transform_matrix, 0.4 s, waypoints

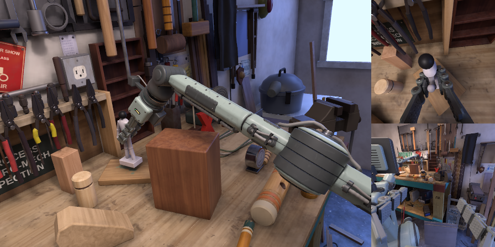R 305 -335 156, 39 92 -7, 89 -39 -22, 116. L 566 814 123, 42 55 -72, 80 -60 0, 16. Camera -138 701 419, 93 -8 -37, -11 -99 -8
right matrix: 0.232 0.892 0.387 0.305 -0.024 -0.393 0.919 -0.335 0.972 -0.223 -0.070 0.156; gripper: 0.116
left matrix: 0.435 0.797 0.419 0.566 0.574 -0.605 0.552 0.814 0.693 0.001 -0.721 0.123; gripper: 0.016

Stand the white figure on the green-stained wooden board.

right matrix: 0.232 0.892 0.387 0.305 -0.024 -0.393 0.919 -0.335 0.972 -0.223 -0.070 0.157
left matrix: 0.436 0.795 0.422 0.566 0.572 -0.607 0.551 0.814 0.694 0.001 -0.720 0.113; gripper: 0.009
